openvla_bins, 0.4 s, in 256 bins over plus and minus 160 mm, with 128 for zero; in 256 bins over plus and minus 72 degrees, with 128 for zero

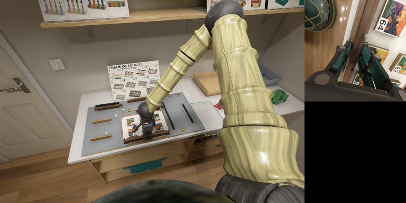R -31 210 851, 0 72 70, -24 -68 70, 29. Base. Head -24 44. Camera 1652, 0 -72 -70

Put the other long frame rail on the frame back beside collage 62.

126 93 129 128 128 128 86 128 128 128 128 128
